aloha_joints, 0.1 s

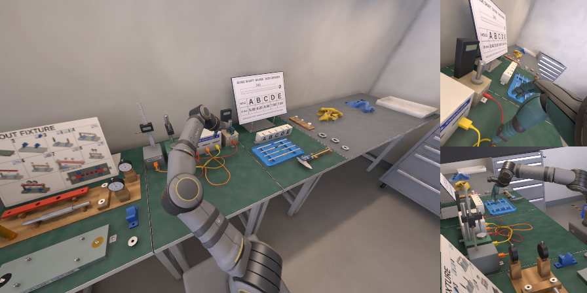R joints 139 -58 91 72 27 66 73, 576 -152 171, 30 -12 -95, -12 -99 9, 77, tips 13 -6 105, 20 84 106, 5 84 106. Torso joints 431. Base. Camera 18 123 595, 71 -33 -63, -42 -91 0
[2.428, -1.016, 1.582, 1.257, 0.474, 1.148, 1.282, 0.96, 0.013, -0.006, 0.105, 0.020, 0.084, 0.106, 0.005, 0.084, 0.106, 0.431, 0.000, 0.000, 0.000]

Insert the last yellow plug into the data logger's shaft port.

[2.427, -1.011, 1.578, 1.254, 0.470, 1.155, 1.279, 1.00, 0.013, -0.011, 0.104, 0.020, 0.090, 0.104, 0.006, 0.089, 0.106, 0.431, 0.000, 0.000, 0.000]
